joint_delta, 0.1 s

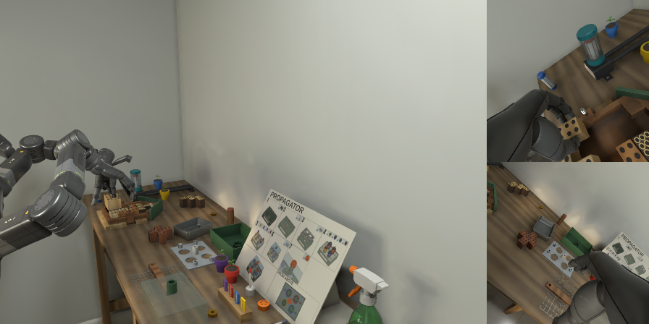R joints 132 45 -81 114 -88 94 -115, 438 -138 264, 0 0 -100, 99 10 0, 96, tips 15 -12 123, 21 106 124, 4 106 125, -13 107 122, -28 104 102. L joints 134 51 -128 94 79 -95 126, 539 411 96, 12 -3 -99, -3 -100 3, 25, tips 15 -26 124, 25 -65 125, 6 -66 125, -10 -43 56, -22 -42 51. Torso joints 194. Base. Camera 202 -1479 713, 46 85 -25, 88 -47 -1

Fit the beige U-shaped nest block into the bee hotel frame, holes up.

Rt500500500 L493500500503497504507485t501489497i499505499m501504499r500500500l500500500 B500500500
